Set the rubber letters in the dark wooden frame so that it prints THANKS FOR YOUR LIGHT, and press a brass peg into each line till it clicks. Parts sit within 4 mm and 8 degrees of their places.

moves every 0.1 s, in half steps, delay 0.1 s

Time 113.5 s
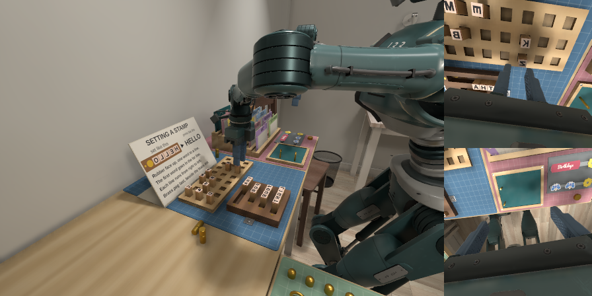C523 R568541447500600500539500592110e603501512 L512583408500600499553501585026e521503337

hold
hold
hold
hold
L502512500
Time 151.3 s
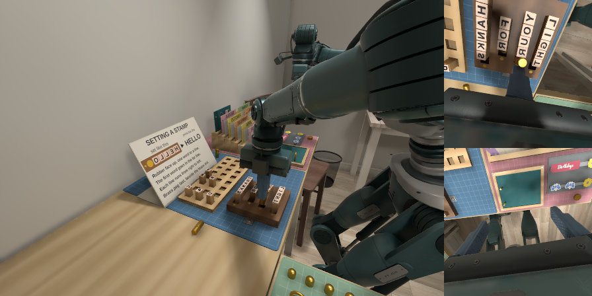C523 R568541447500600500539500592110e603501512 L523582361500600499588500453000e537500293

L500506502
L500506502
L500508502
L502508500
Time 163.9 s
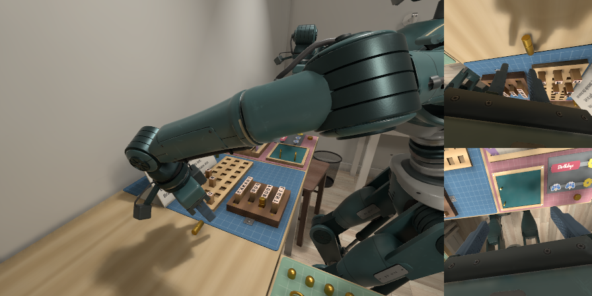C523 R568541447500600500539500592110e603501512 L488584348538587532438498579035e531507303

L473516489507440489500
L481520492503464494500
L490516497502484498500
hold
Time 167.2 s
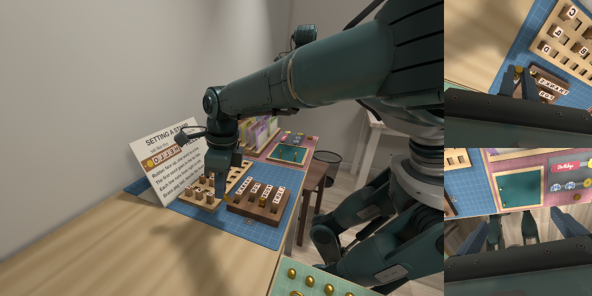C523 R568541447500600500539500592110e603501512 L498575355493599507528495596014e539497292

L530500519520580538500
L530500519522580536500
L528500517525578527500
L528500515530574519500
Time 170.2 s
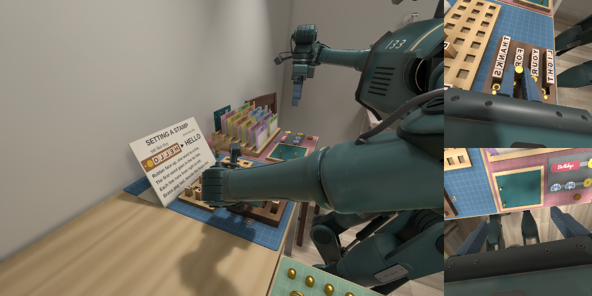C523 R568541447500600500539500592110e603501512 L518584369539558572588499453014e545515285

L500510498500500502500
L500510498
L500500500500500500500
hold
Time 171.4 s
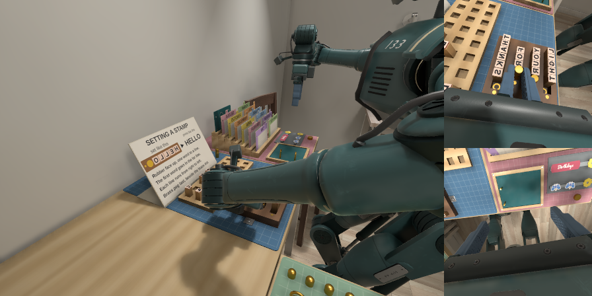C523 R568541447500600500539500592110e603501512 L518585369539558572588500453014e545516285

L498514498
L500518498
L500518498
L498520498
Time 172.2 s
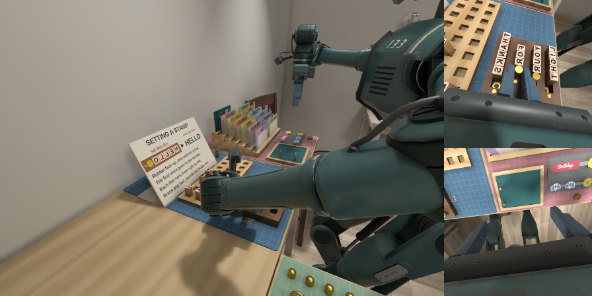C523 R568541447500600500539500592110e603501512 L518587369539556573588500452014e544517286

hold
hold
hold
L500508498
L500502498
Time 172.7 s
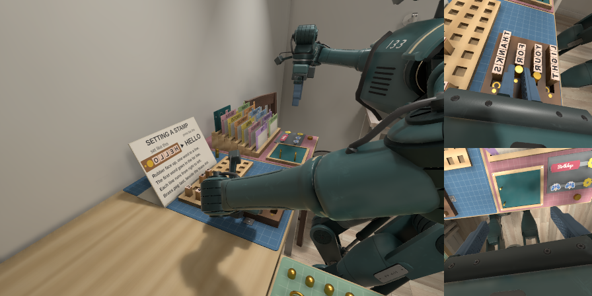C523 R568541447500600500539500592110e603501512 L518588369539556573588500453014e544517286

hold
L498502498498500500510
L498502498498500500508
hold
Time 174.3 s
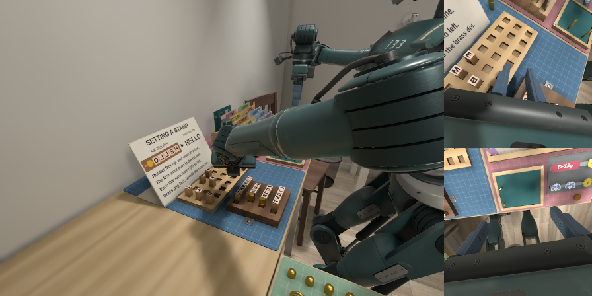C523 R568541447500600500539500592110e603501512 L509579397512569571599495488028e534510297

L471500600484460500500e449412635
L471500598484460498504e464392665
L470500592486462500500e488394678
L470500590486462500500e509420674
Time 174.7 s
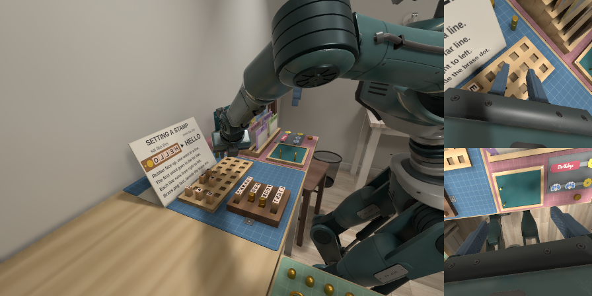C523 R568541447500600500539500592110e603501512 L503579418493577563598495517032e524493325

L470498592486462500500e521454653
L470500594486462500500e518500621
L477508579488468499500e507532582
L484520556492476499503e502544554
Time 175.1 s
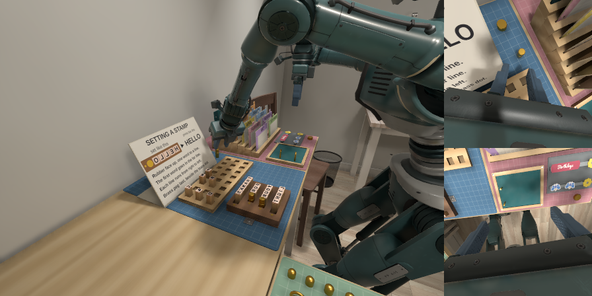C523 R568541447500600500539500592110e603501512 L496579438477583551591499542032e526483356

L491518529496486498500e499534530
L497510510
L498500502500498500500
hold
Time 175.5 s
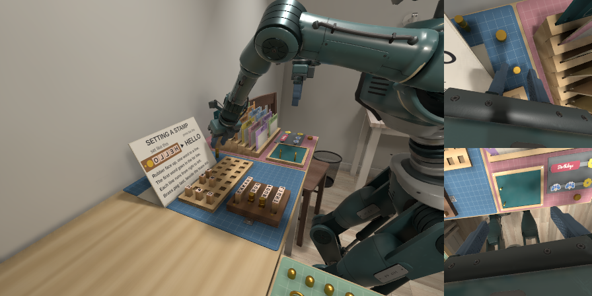C523 R568541447500600500539500592110e603501512 L493582446472585545585501552035e526490363

hold
hold
L502516498e495516494
L500532498500500500496e491534493
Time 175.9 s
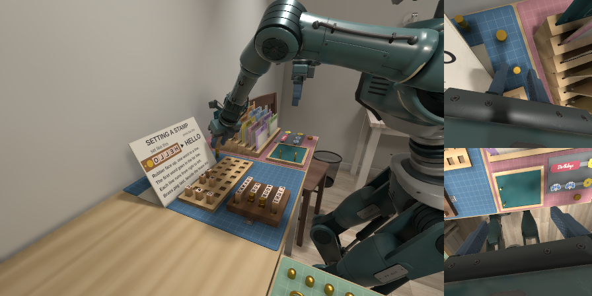C523 R568541447500600500539500592110e603501512 L493582446471585545585501553035e526490364

L500538498e489544493
L498530500500500500492e491542489
L500518500e493532489
L500508500e495520492
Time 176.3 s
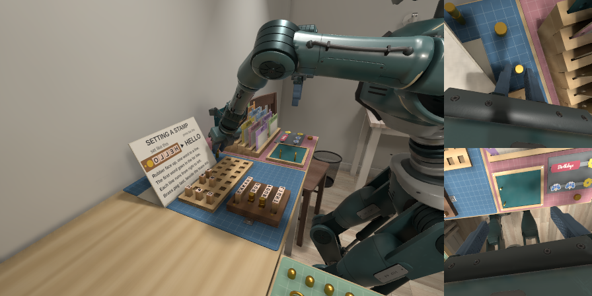C523 R568541447500600500539500592110e603501512 L494589445472585544585501553024e524498362

hold
hold
hold
L500498500500500500476
hold
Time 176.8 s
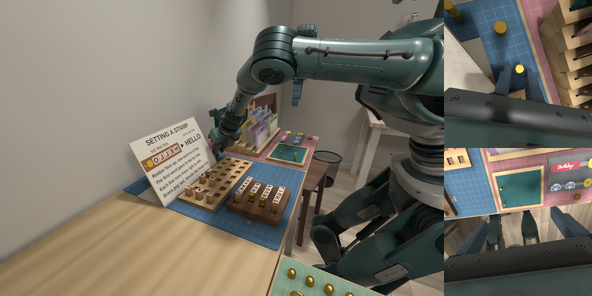C523 R568541447500600500539500592110e603501512 L493589445472585544585501553024e524500361

L500500500
hold
hold
hold
L500488500e497502492
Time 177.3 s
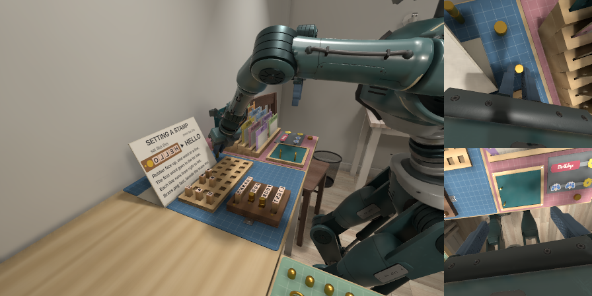C523 R568541447500600500539500592110e603501512 L494589445472585544585501553014e524500361

L500464500e495494476
L503442490502504500500
L511432471502510500500
L522448445500518500500
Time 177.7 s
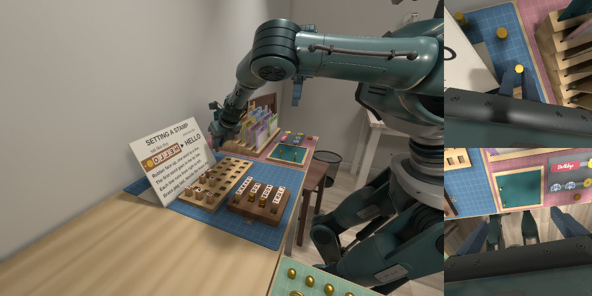C523 R568541447500600500539500592110e603501512 L494581444473585545586501551014e523498356

L531474420500526500500
L535496403500532500500
L539502397500534500500e505510379
L539502397500534500500e513520380
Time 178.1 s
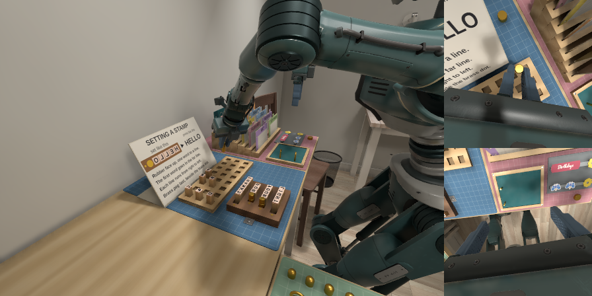C523 R568541447500600500539500592110e603501512 L501576426482585550594501533014e522492338

L539502399500534498500
L539500399498534498500
L539500399498536500500
L539502399500536500500
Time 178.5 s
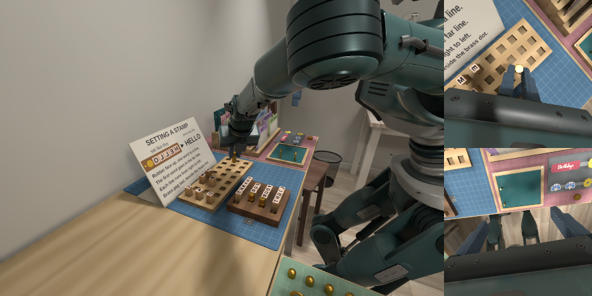C523 R568541447500600500539500592110e603501512 L509576405494585552600501509014e527496313

L539504397500534498500
L539502397500534498500
L539502399500534500500
L539502399500534500500
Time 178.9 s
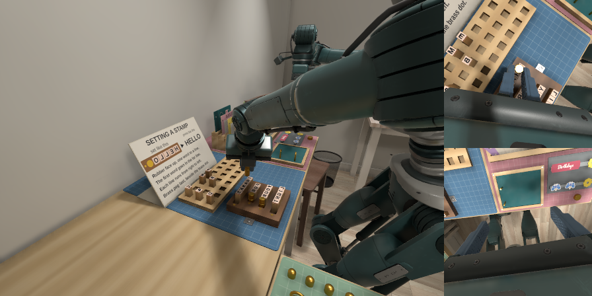C523 R568541447500600500539500592110e603501512 L518576384508585552599501484014e538501292

L539502397500534500500
L539504399498534498500
L537510403498534498500
L530522428500528498500
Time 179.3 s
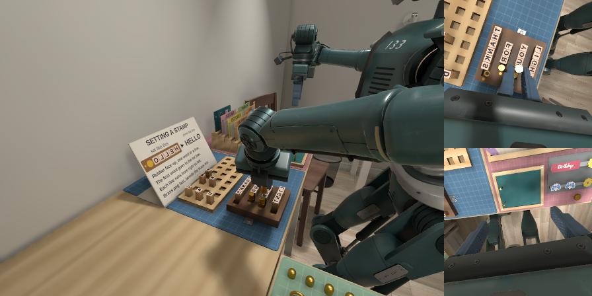C523 R568541447500600500539500592110e603501512 L526576363520585549592501461014e553506278

L520540466
L511542493
L504522502498500500500
hold
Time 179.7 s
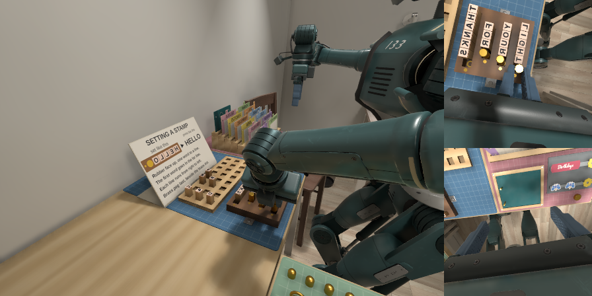C523 R568541447500600500539500592110e603501512 L530583356525585547588500453014e558508274

hold
hold
L498502502
hold
L500502502
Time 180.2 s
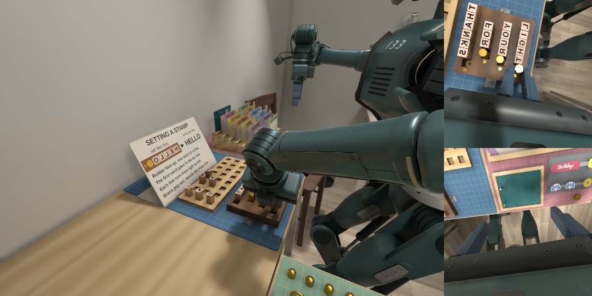C523 R568541447500600500539500592110e603501512 L530583356525585546588500453014e558508275

hold
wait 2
L500502500
L500506500
L500506500
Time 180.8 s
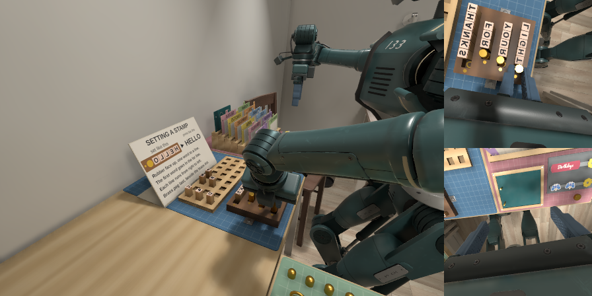C523 R568541447500600500539500592110e603501512 L530583357525585546588500453014e557508275

L502506500
L502506500
L500508500
L498510500
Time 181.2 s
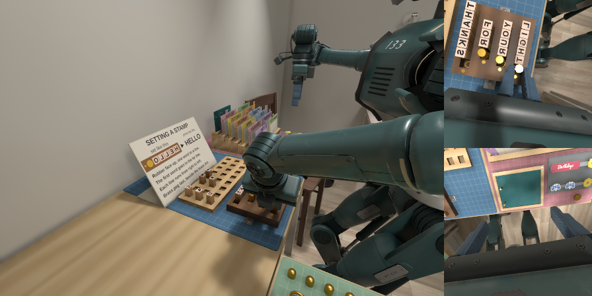C523 R568541447500600500539500592110e603501512 L530585357525585546588500453014e557508275

L500510500
L500510500
hold
hold
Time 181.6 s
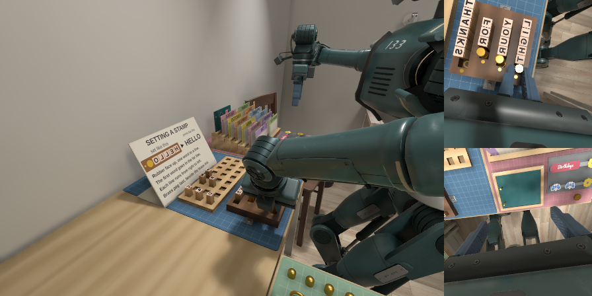C523 R568541447500600500539500592110e603501512 L530586357525585547588500453014e556508276

hold
L500506500
L500510500
L500514498
L500516498
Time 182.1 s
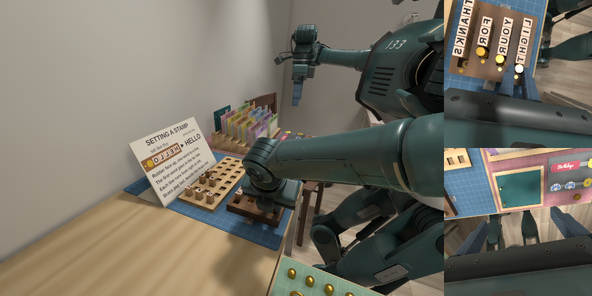C523 R568541447500600500539500592110e603501512 L530587357525585547588500453014e556508276

L500520500
L500520500
L500518498
hold
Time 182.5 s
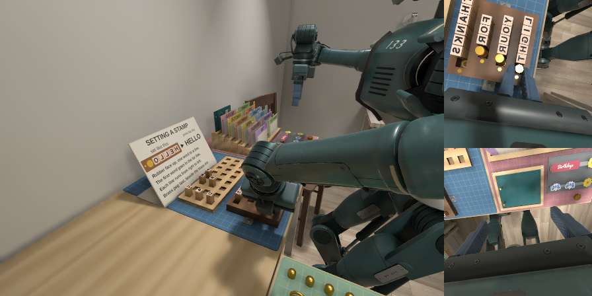C523 R568541447500600500539500592110e603501512 L530588357525584547588500452014e555508276

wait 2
L502510498
L502504498
hold
L500504500498500500510
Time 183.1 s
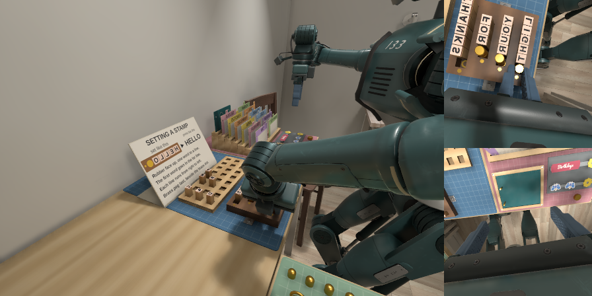C523 R568541447500600500539500592110e603501512 L530588357525584547588500453014e555508276

L500504500498500500508
L500502500
hold
L500496500
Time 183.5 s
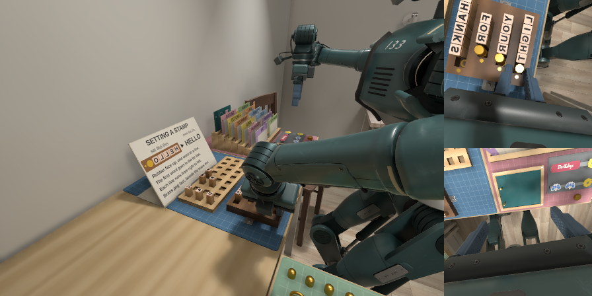C523 R568541447500600500539500592110e603501512 L530589357525585546588500453022e555508276

L500476500
L496456504500498500496
L486456534502482500500
L471468566506466499495
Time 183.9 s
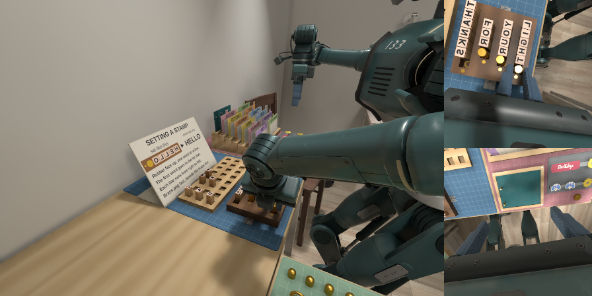C523 R568541447500600500539500592110e603501512 L530584357525585547588500453018e557508275

L461482585508456499500
L458492591508452499496e452488540
L456496593508450499500e443486551
L456496593506450499492e440482557
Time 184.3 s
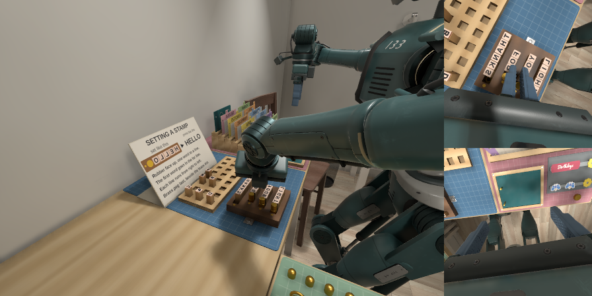C523 R568541447500600500539500592110e603501512 L522579373510583555598501481008e549506281

L456496591506450501500e442490561
L458494591508450501500e448514558
Re500502500 L458496591508450501500e453532564
Re500500500 L456498591506450503500e452538574
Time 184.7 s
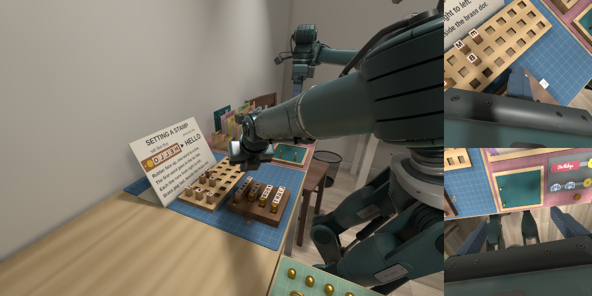C523 R568541447500600500539500592110e603500512 L513578393489580559599501517000e537505293

L454494594507450505500
L454494596507448505500
L454494594507448505500
L454496594507448505500
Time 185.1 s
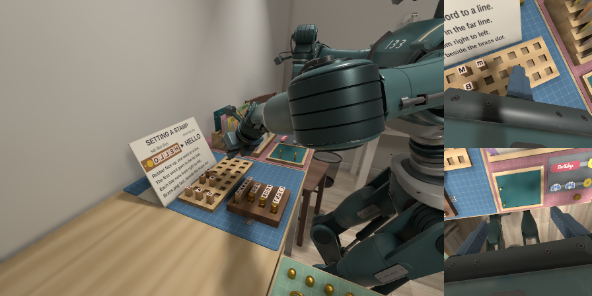C523 R568541447500600500539500592110e603500512 L504577413466577555586502551000e527513311

L456496593507450505500e478528625
L456496591505450506500
L451498584505454506500
L449506570504462504500
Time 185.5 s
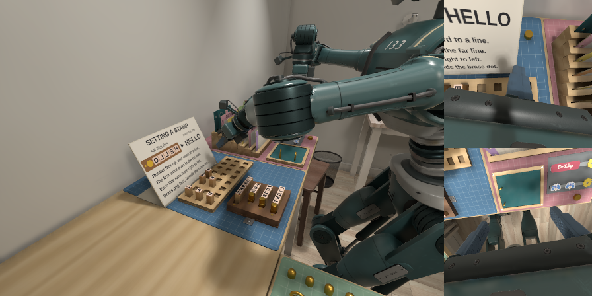C523 R568541447500600500539500592110e603501512 L494576433446573542562501578000e522520336

L449514546502476502500
L452516523
L466512506
hold
